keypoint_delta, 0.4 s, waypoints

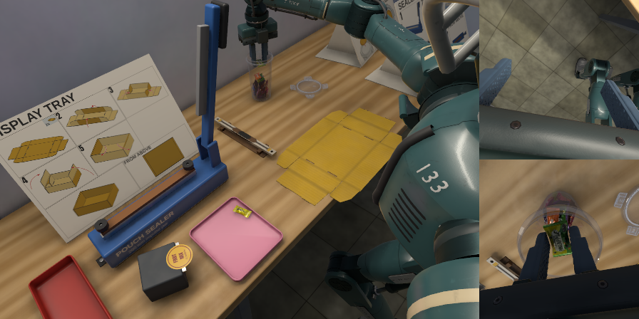R 16 494 934, 0 100 0, 94 0 33, 25. L -115 461 -18, 0 100 0, 31 0 95, 110. Base. Camera 630, -7 71 70, 100 9 0

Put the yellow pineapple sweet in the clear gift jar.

R500525500486500495515500505
